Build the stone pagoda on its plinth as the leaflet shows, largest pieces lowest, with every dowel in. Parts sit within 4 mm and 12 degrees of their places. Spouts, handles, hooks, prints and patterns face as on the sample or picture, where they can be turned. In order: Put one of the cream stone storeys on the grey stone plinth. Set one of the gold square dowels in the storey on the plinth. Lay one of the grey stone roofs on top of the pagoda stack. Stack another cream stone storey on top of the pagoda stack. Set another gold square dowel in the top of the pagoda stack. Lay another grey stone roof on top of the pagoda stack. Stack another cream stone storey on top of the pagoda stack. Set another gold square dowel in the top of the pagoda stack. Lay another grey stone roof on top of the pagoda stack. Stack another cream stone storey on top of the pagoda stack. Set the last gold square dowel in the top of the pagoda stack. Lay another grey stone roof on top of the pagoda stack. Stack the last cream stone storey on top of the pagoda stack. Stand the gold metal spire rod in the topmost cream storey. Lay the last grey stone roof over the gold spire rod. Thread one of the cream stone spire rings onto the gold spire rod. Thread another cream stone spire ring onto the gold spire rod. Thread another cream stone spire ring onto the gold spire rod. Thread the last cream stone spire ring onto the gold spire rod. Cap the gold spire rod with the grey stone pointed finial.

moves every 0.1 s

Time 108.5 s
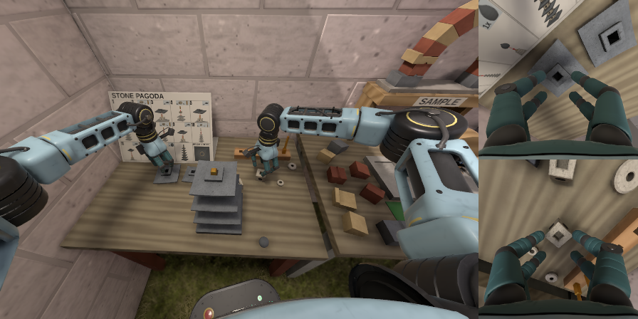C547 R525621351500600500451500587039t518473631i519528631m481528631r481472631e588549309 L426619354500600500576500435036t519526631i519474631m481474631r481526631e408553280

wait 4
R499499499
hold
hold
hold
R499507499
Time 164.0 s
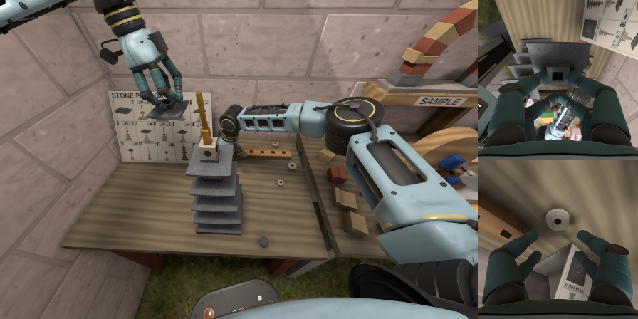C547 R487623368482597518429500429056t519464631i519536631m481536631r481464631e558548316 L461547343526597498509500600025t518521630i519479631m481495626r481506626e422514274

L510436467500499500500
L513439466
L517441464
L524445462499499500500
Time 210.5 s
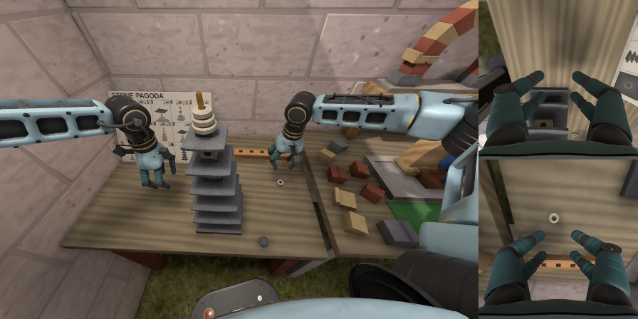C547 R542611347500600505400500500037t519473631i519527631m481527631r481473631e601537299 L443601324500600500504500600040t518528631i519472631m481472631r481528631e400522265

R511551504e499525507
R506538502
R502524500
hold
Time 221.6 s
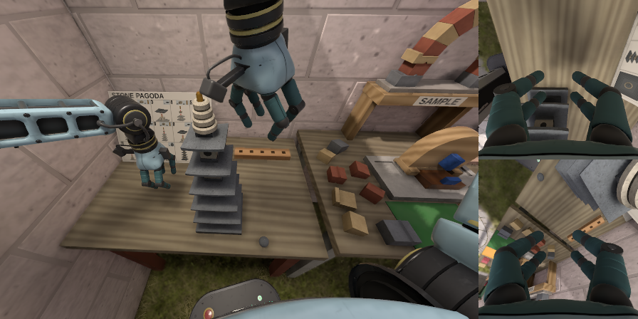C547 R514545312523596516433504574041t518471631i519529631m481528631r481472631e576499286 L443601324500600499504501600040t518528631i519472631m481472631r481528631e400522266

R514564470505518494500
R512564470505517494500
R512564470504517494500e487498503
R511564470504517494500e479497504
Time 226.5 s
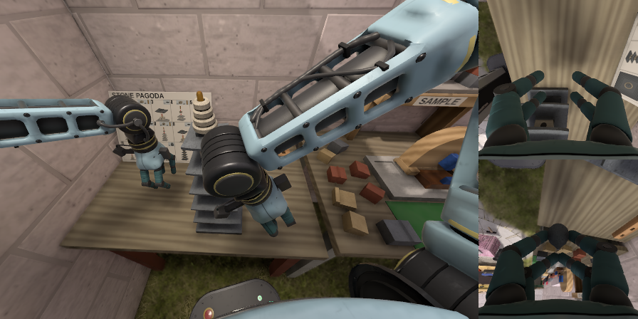C547 R522583290544589513473499596023t519480630i519520631m481506625r481495626e564498288 L443601325500600499504501600040t518528631i519472631m481472631r481528631e401522266

R491433509500491499500e520496491
R489432511500487499500e513494488
R486431513500484499500e507494489
R484431514500483499500t499519493i501470486e501494490
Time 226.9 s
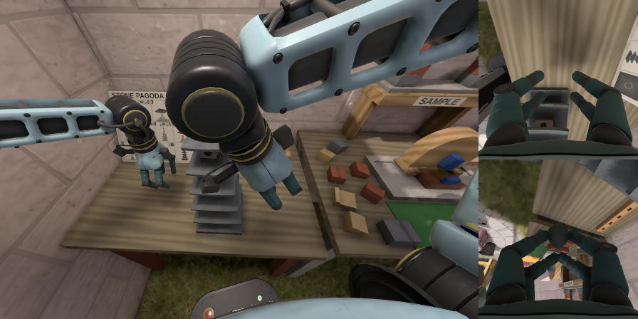C547 R518561294542589519460500592023t519480630i519520631m481506625r481495626e570496285 L443601325500600499504501600040t518528631i519472631m481472631r481528631e401522266

R483432516500483499500i501470486e496495492
R482433517500483499500i501470486e491493492
R479434518501481499500i502470486e486492490
R477435519501480499500i502470486e481492492
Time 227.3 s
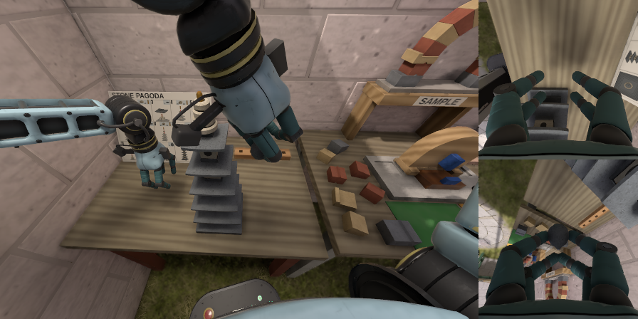C547 R512540300538589527442500582023t518480630i519520631m481506625r481495626e568494282 L443601325500600499504501600040t518528631i519472631m481472631r481528631e401522266

R474439520501478499500i502470486e477494495
R471445521501477499500i502470486e475495496
R469455521501475500500i502470486e474497498
R468464521501475500500i501470486e474499500
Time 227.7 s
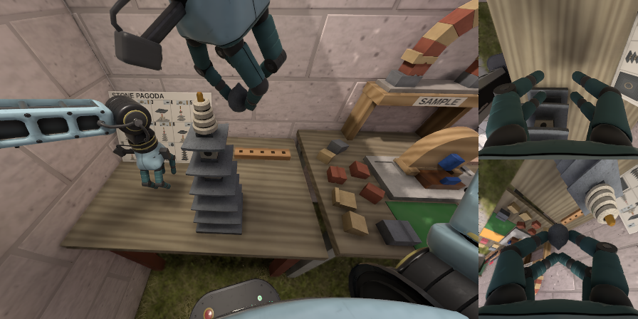C547 R503522307530589535424500565023t518480630i519520631m481506625r481495626e561492280 L443601325500600499504501600040t518528631i519472631m481472631r481528631e401522266

R469474519501475500500i501470486
R471482517501475500500i501470486
R475489515501475500500i501470486
R479494512502477500500i501470486
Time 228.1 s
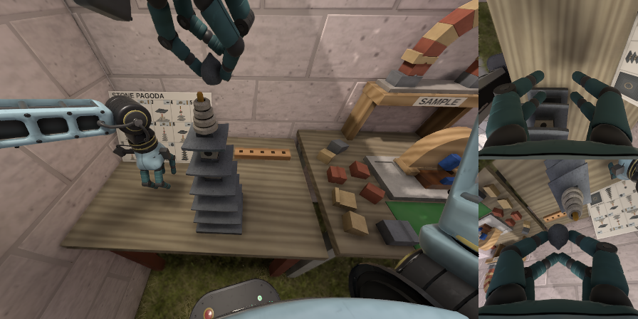C547 R493517313519588542409500541023t518480630i519520631m481506625r481495626e555493281 L443601325500600500504500600040t518528631i519472631m481472631r481528631e401522266

R481499511501483500500i501470486
R483503509i501470486
R487509507i501470486
R492512504i501470486
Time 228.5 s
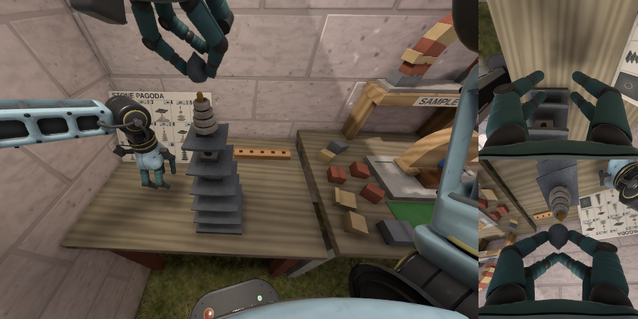C547 R487518316515588545405500531023t518480630i519520631m481506625r481495626e551494283 L443601325500600500504500600040t518528631i519472631m481472631r481528631e401522266

R497511501i501470486
Ri501470486
Ri501470486
Ri501470486
Ri501470486
Ri501470486
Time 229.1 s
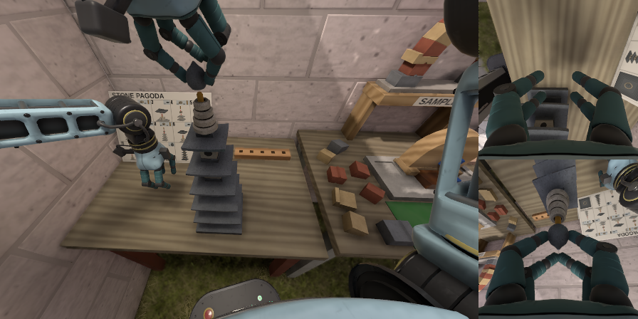C547 R487520317515588545405500531023t518480630i519520631m481506625r481495626e551495284 L443601325500600500504500600040t518528631i519472631m481472631r481528631e401522266

R502501499500500501500i501470486
R502503499500499501500i501470486
R502505498i501470486e505500500
R501507499500499501500i501470486e504500500
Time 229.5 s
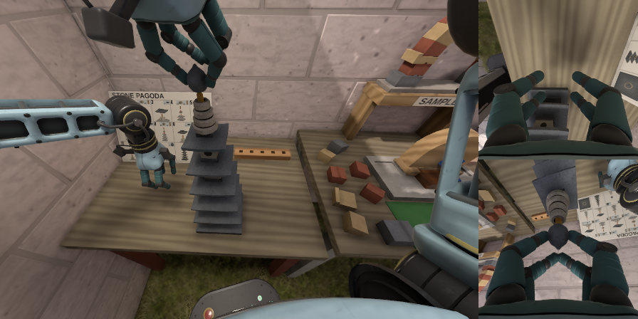C547 R487521316513588545405499530023t518480630i519520631m481506625r481495626e552495285 L443601324500600499504501600040t518528631i519472631m481472631r481528631e401522266

R501510498i501470486
R501512499
R501511499
R501507499
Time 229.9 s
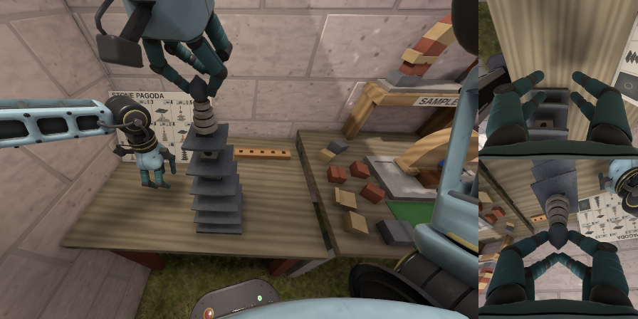C547 R487525316513588545404499530023t518480630i519520631m481506625r481495626e554495285 L443601325500600500504500600040t518528631i519472631m481472631r481528631e401522266

hold
hold
hold
Rt500510497i501484495m500494497r500506497
Rt501500500i500501500m500499500r500499500
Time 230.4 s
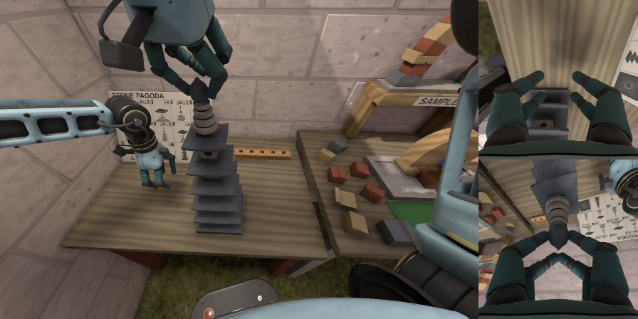C547 R487525316513588545404499530024t518480630i519521631m481506626r481494626e554495285 L443601325500600500504500600040t518528631i519472631m481472631r481528631e401522266

Rt500498500i500502500m500502500r500498500
Rt500496500i500504500m500504500r500496500
Rt500492500i500506499m500513502r500488502
Rt500492501i500506500m500515504r500485504
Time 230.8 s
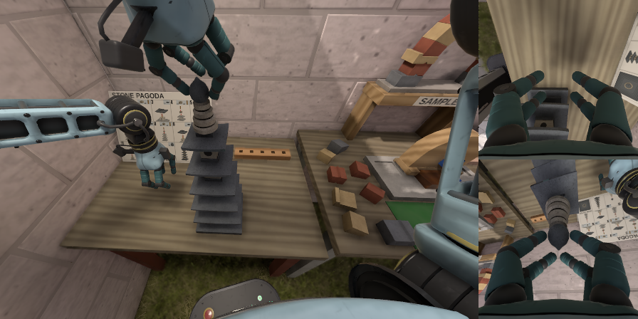C547 R487526316513588545404499530035t518474630i519526631m481513627r481487627e554496285 L443601325500600499504501600040t518528631i519472631m481472631r481528631e401522266

Rt500497501i500503500m500515504r500485504
Rm500511503r500489503
R501497499
R501491499m500504501r500496501
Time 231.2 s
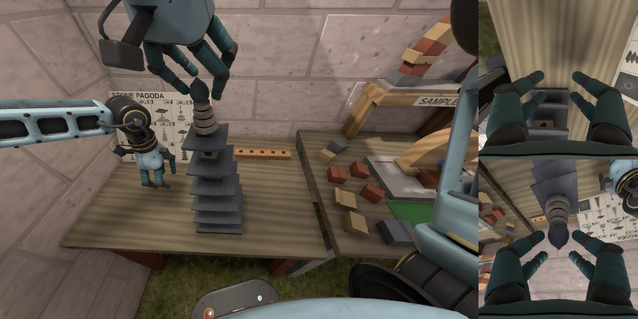C547 R487525316513588545404499530039t518473631i519528631m481525630r481475630e554496285 L443601325500600500504500600040t518528631i519472631m481472631r481528631e401522266

R501483499
R501474499
R505468499t500488500i500511500m500513500r500488500
R513465500t500479500i500520500m500521500r500479500
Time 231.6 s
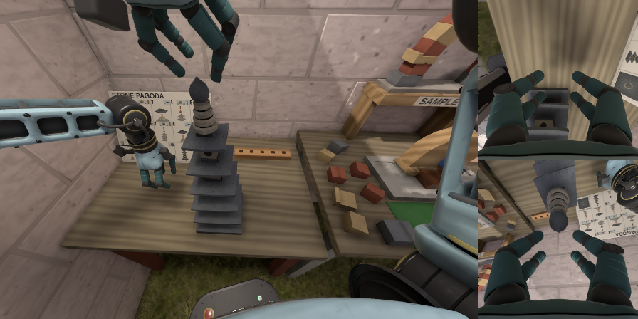C547 R488517316513588545404499530049t518467632i519532631m481532631r481469631e552495284 L443601325500600499504501600040t518528631i519472631m481472631r481528631e401522266

R527469500i500519500e514495492
R544477502e533496495
R558487502e549500498
R566496503e558506501
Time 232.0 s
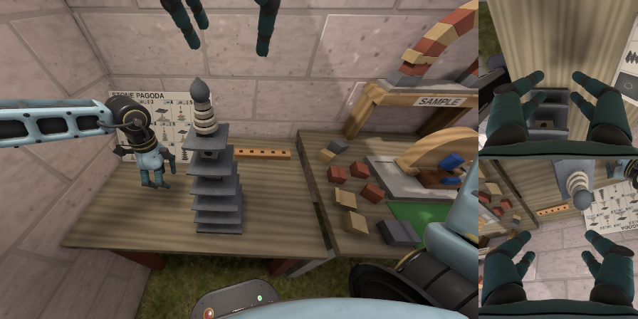C547 R501510317512588545404498529079t518452631i519547631m481547631r481453631e561493282 L443601325500600500504500600040t518528631i519472631m481472631r481528631e401522266

R567503503e559511502
R562507503m500501500e555514501
R552507502
R538506501
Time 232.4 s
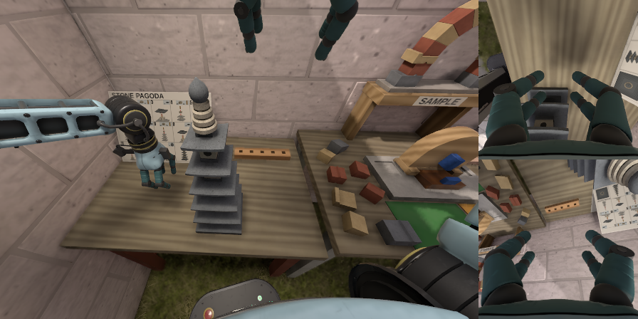C547 R520512318512588545404498529080t518452631i519548631m481548631r481453631e579497282 L443601325500600499504501600040t518528631i519472631m481472631r481528631e400522266

R524504500
hold
hold
hold
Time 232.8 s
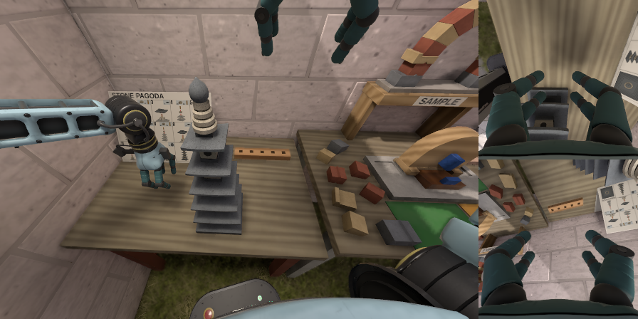C547 R524513319513588545404499529080t518452631i519548631m481548631r481453631e584499282 L443601325500600499504501600040t518528631i519472631m481472631r481528631e400522266

hold
hold
hold
hold
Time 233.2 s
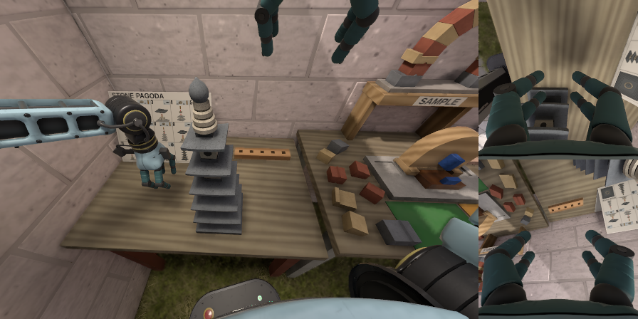C547 R524513319513588545404499530080t518452631i519548631m481548631r481453631e584499282 L443601325500600499504501600040t518528631i519472631m481472631r481528631e401522266

hold
R500499498
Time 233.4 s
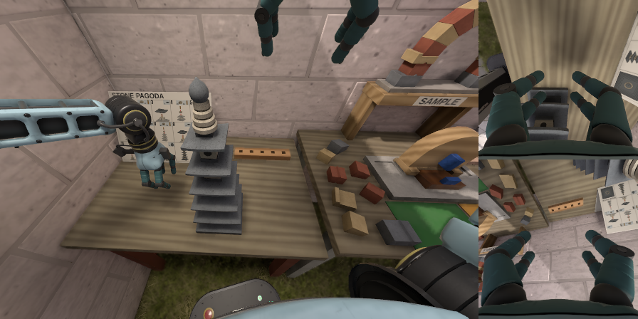C547 R524513319513588545404499530080t518452631i519548631m481548631r481453631e584499282 L443601325500600499504501600040t518528631i519472631m481472631r481528631e401522266

hold
hold
hold
R500500499
done
